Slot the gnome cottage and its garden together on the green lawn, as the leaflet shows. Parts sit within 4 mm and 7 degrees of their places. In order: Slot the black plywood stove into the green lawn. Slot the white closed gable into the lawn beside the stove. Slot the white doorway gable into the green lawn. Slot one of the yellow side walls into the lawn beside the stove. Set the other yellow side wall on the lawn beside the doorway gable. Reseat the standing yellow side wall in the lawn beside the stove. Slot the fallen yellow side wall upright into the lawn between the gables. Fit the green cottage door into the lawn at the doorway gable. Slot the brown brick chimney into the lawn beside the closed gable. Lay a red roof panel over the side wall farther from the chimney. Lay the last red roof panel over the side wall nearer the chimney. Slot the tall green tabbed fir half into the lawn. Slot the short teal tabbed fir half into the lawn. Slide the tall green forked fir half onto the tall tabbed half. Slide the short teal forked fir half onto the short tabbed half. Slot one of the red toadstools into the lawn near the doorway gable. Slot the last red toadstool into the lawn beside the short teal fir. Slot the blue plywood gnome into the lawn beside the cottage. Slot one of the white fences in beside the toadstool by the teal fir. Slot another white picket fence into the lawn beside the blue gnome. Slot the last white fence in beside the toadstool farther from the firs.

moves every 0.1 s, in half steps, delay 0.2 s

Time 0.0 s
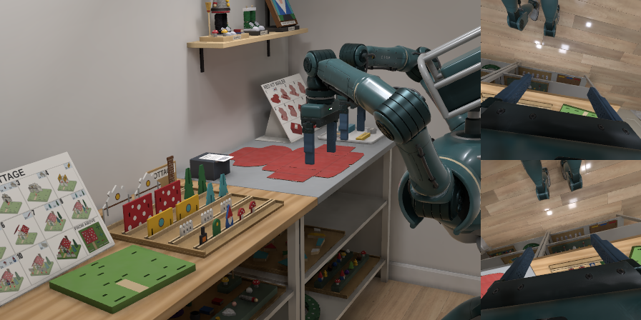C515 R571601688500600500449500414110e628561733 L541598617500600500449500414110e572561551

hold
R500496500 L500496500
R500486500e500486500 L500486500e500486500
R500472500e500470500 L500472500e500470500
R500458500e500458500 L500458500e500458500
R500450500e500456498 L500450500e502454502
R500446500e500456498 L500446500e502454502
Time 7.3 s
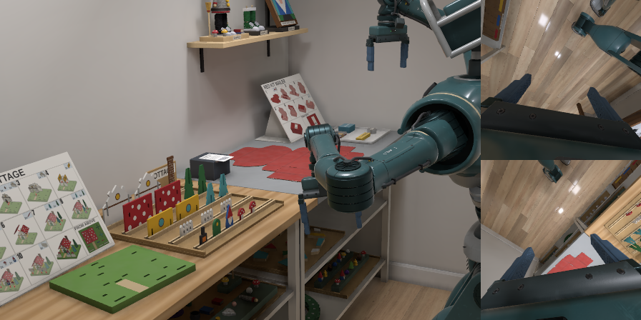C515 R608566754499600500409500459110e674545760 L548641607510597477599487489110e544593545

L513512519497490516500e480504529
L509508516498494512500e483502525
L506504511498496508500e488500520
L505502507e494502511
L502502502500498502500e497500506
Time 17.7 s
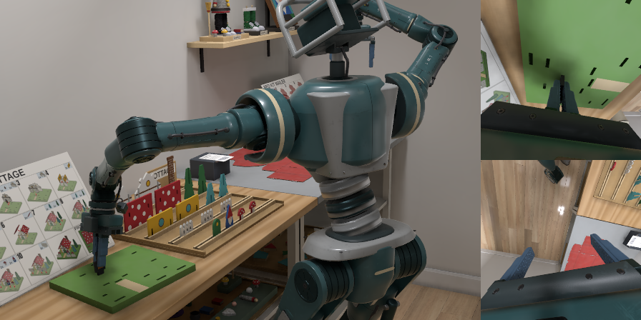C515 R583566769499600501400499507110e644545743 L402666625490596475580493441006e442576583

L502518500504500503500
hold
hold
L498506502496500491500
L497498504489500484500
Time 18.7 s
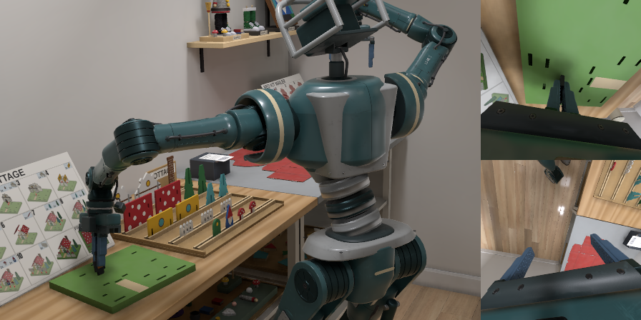C515 R583566769500600501400499507110e644545743 L402666625500595469579481442006e438580588

L500506500498500498500
L500506502
L497506504
hold
L495504503
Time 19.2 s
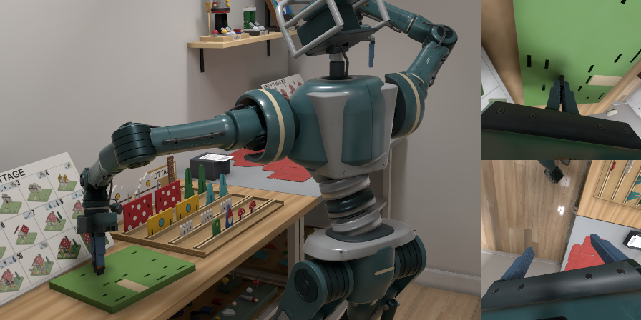C515 R583566769499600501400499507110e644545743 L401666625504594466578476443006e437581590

L495504503503500505500
L498504502506500509500
L500504500511500514500
L502504500513500515500
L502502502510500510500
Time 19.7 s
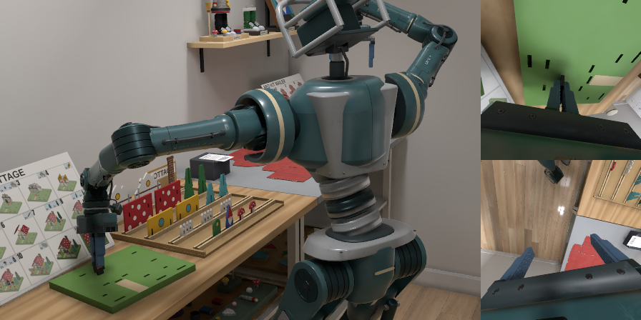C515 R583566769499600501400499507110e644545743 L401667625501594467579479442006e438580588

hold
hold
L500504502507500507500
L502508500511500514500
L502510498513500517500
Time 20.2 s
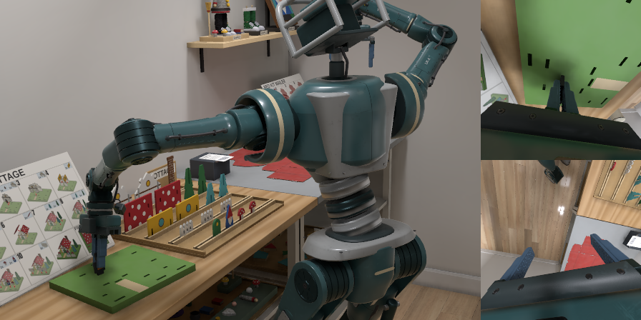C515 R582566769500600501400499507110e644545743 L402667625495596472580487441006e440578586

L502510498510500512500
L502508500
L502504500502500502500
hold
hold
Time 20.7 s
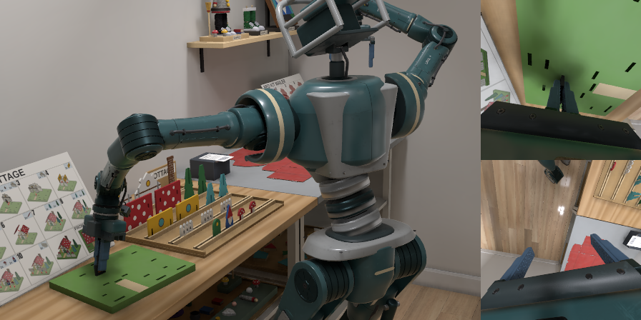C515 R583566769499600501400499507110e644545743 L402669625485596479581500441006e442575583

L500500500500500500500
hold
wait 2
L500500500500500500510
L500500500500500500508
hold
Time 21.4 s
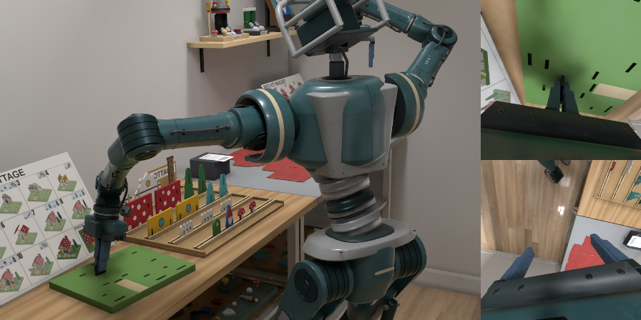C515 R582566769500600501400499507110e644545743 L402669625484596479581500441010e442575583

hold
L500498500
L505476505500500498500
L510446512
L510432524
L507434536502500498511
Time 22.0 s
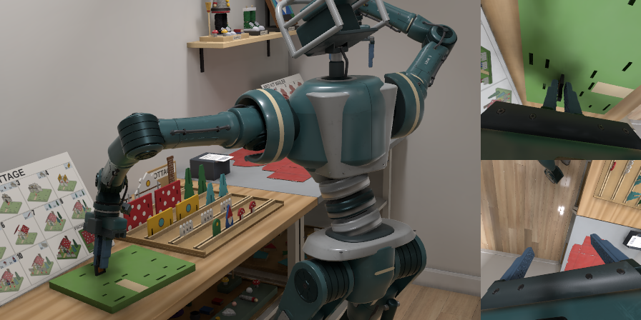C515 R582566769500600501400500507110e644545743 L403664626485597479581500441014e444573581

L498444561507498495500
L491454586512496492500
L488460606514496489500
L486464611516494489500
L486466615518494489500
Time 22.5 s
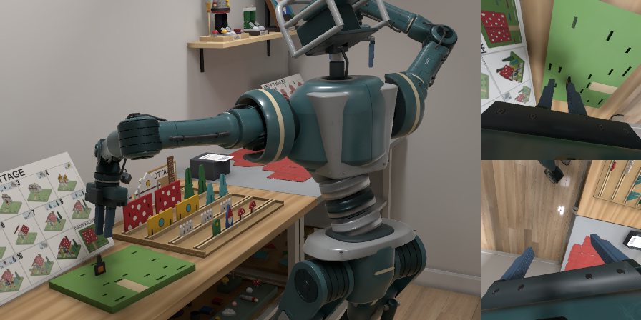C515 R582566769500600501400500507110e644545743 L402649644490599486582500442025e440577586

L486470615518494489500
L484474613519496487500
L484476615519496487500
L484478615518494489500e473524588
L485478617518494489500
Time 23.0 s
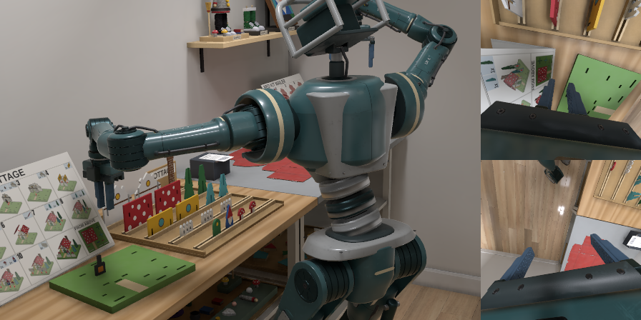C515 R582566769500600501400499507110e644545743 L398641673502600503584500446025e430588605

L483480617518494489500
L485486617518494489500
L486492613516496491500
L487500610514496492500
L491514586509496496500
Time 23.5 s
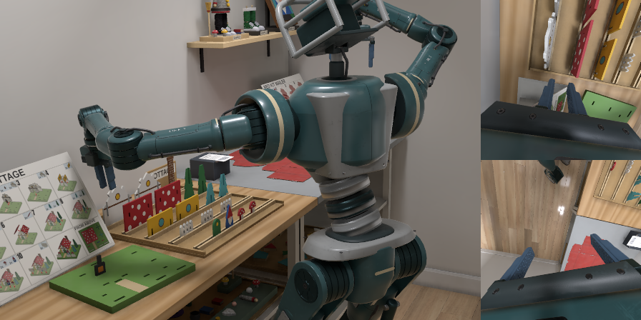C515 R582566769500600501400499507110e644545743 L395637701511598517587499450025e427592625

L496528554506498499500
L498526522
hold
hold
hold
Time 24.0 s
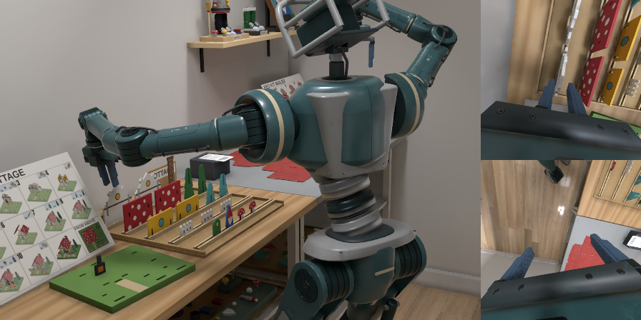C515 R582566769500600501400500507110e644545743 L393641717513596523588499452025e428594643

L503524507
L508546512
L509554514
L508546512
L506540509
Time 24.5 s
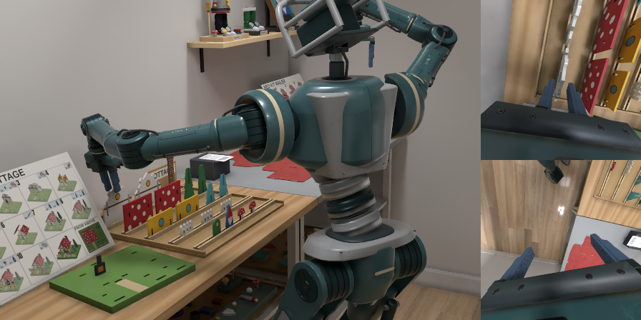C515 R582566769500600500400500507110e644545743 L394649719513596523588500452025e429597644

L505534507
L503524507
L503516505
hold
L500502500
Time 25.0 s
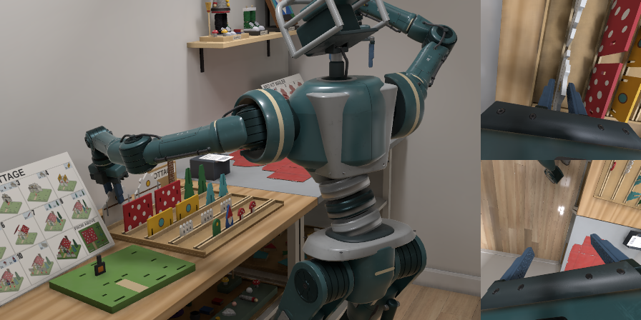C515 R582566769500600501400499507110e644545743 L395656721513596523588500452025e430600646

L498500500500500500476
hold
L500500500
hold
hold
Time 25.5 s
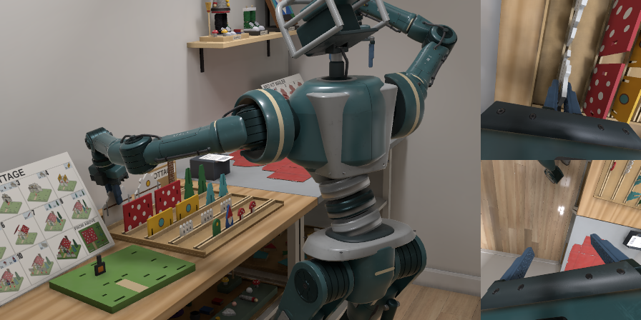C515 R582566769500600501400499507110e644545743 L395657721513596523588500452006e430600646

hold
L500496500
L500472498
L501444494
L510420478498500498500
L518412459498502498500
L524414439499504496500
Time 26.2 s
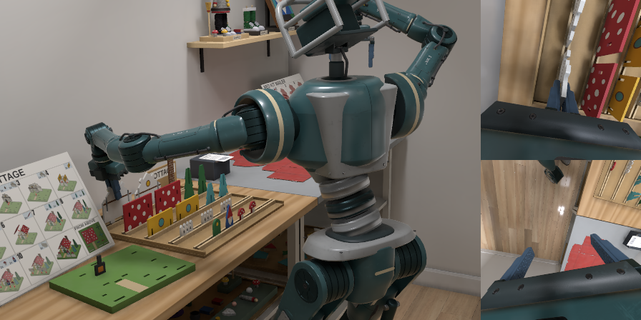C515 R582566769500600500400499507110e644545743 L396649720513596523588500452006e428597643

L528422428497504495500
L530430420497504495500
L529436416497504495500
L526446407497504495500
L523454403497504495500
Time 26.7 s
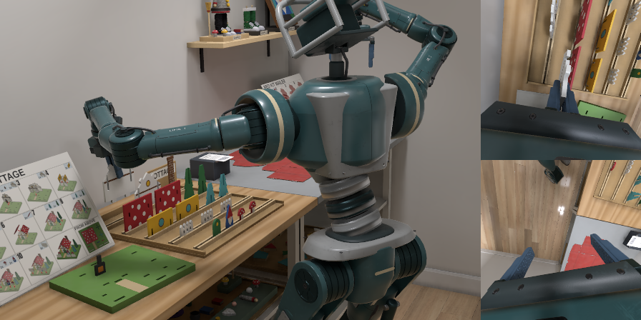C515 R582566769500600500400500507110e644545743 L402629703516596521586497449006e427590624

L516466397497504493500
L508476394497506493500
L501490392497506495500
L494504393497504495500
L486518395497504495500
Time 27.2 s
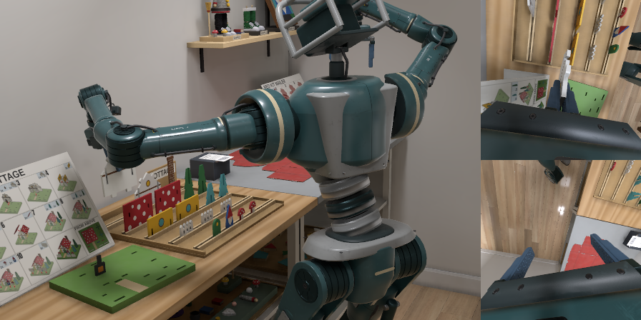C515 R582566769500600500400499507110e644545743 L407619677521596519584492446006e431584601

L479530398497504495500
L474542403497504495500
L469552408496504497500
L467560416496504497500
L468568424496504497500
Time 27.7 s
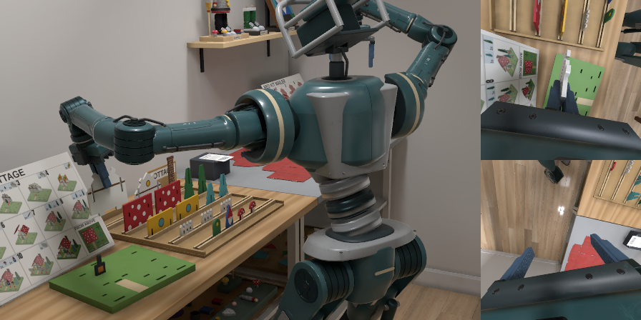C515 R582566769499600500400499507110e644545743 L402626650525596516581488443006e440577586

L468576433496504497500
L473582442
L481574464498502498500
L491560482
L497536495
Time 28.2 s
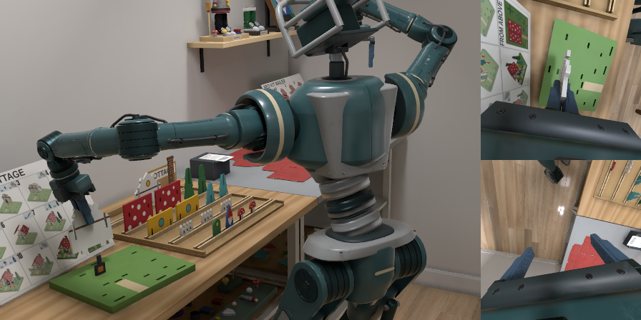C515 R582566769499600501400499507110e644545743 L395645632527595513580485441006e440577586

hold
hold
hold
L502506500
L502514500
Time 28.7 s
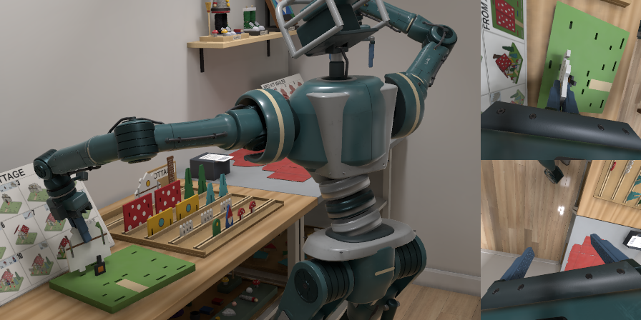C515 R582566769499600501400499507110e644545743 L394651631528595512579484441006e439578587

L502516502500500502500
L500512502
L500506500
L500504500
L498500502
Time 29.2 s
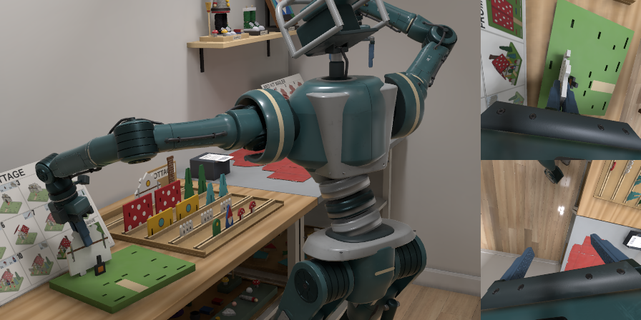C515 R582566769500600501400499507110e644545743 L394654632527596512579485441006e439578587

L497500504
L495500505
hold
L498500500503498505500
L500500498507498507500
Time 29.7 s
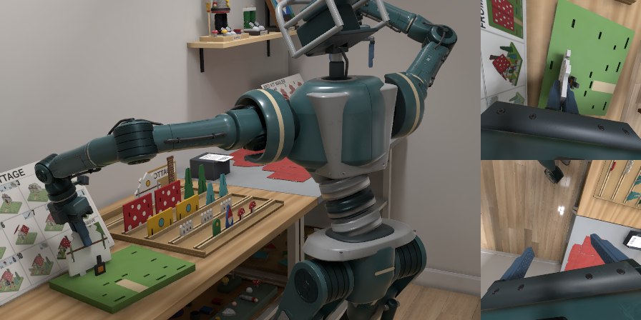C515 R582566769500600501400499507110e644545743 L393654632528595512579484441006e438579588

L503504496510500512500
L507506495509500514500e522486470
L509510494511500514500
L507510493510500512500
L505508495507500507500
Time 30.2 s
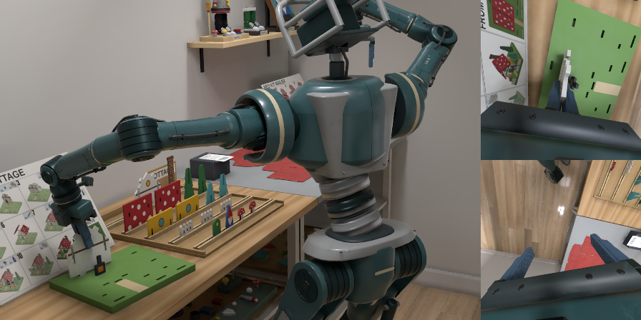C515 R582566769499600501400499507110e644545743 L395656631518597519580496440006e443576582

hold
hold
hold
L500500500500498500510
L500500500500500500508
hold
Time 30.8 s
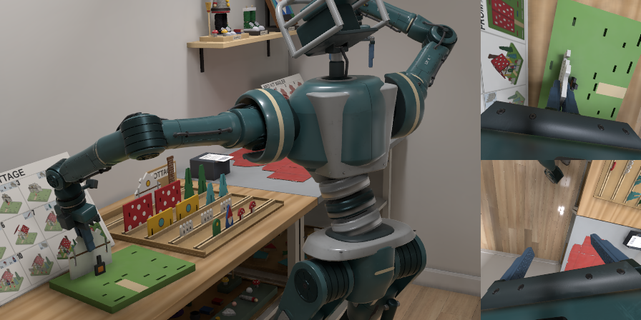C515 R582566769500600501400499507110e644545743 L396657630515596521580501440006e444574580

hold
L497482495
L492450488
L489426486
L488420488
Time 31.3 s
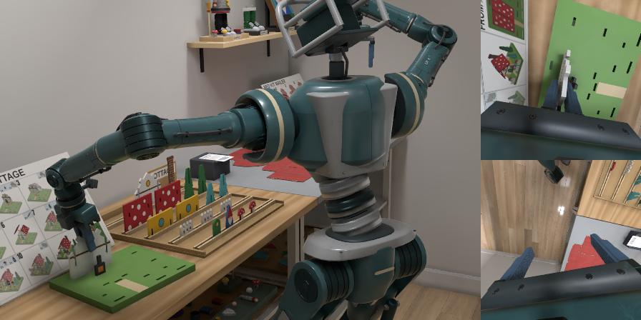C515 R582566769500600500400500507110e644545743 L395654629515596521580500440014e445573579

L492434509500498500511
L499452545
L507472581502498498500
L511482602503498496500
L515486613505496495500
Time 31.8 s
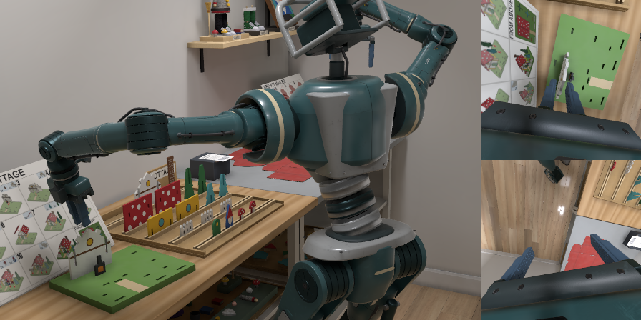C515 R583566769500600501400499507110e644545743 L394637633515596522581501441025e445573580

L516490617507496495500
L516492615507496495500
L516494615507496497500
L516496617507496497500
L516496617507496497500
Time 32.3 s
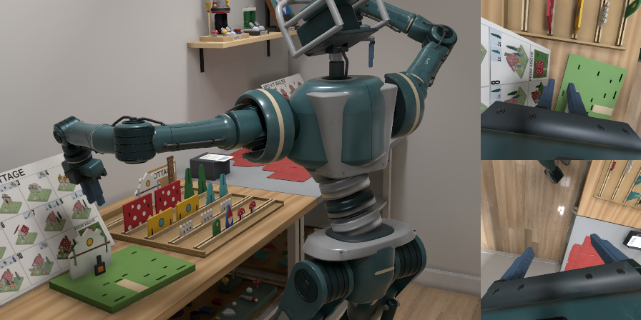C515 R582566769500600501400500507110e644545743 L397634663518595527583500444025e435581593

L516498615507496495500
L516500615507496495500
L517502613507496497500e480522582
L516502615507496497500
L516502615507494497500
